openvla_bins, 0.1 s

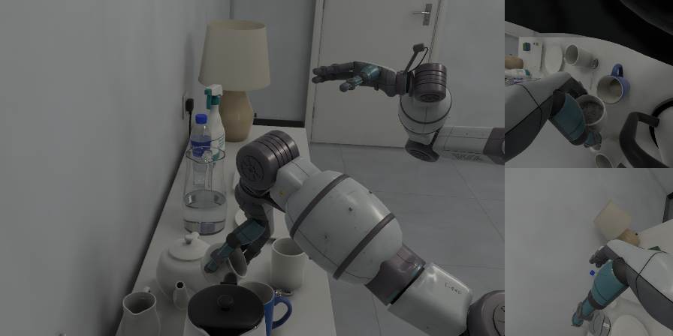R 207 -229 1467, -93 23 -30, -37 -37 85, 119, tips 21 -14 152, 30 130 154, 6 130 155. L -52 183 1080, -61 77 16, -38 -11 -92, 80, tips 21 -7 153, 30 -108 155, 6 -107 154. Camera 765, 5 -91 -41

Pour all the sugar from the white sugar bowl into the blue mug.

128 128 128 128 128 128 255 128 128 128 128 128 128 128 128 128 129 127 128 130 125 142 139 128 128 128 128 128 128 128 128 128
